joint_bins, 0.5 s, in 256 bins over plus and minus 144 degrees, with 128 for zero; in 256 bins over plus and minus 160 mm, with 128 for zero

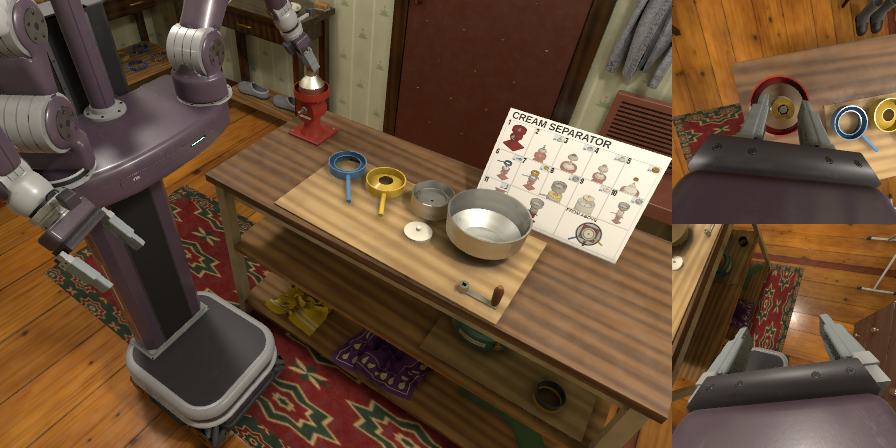R joints 58 -12 55 139 104 43 -4, 268 -252 310, 64 24 -73, 35 -94 0, 94. L joints 104 41 19 88 60 19 87, -7 693 269, 19 43 -88, 92 -39 0, 42. Torso joints 825. Base. Camera 900 -514 933, -41 61 -68, 83 56 1

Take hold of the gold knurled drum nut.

128 128 128 128 128 128 128 255 124 138 114 124 87 141 176 115 128 128 128 128
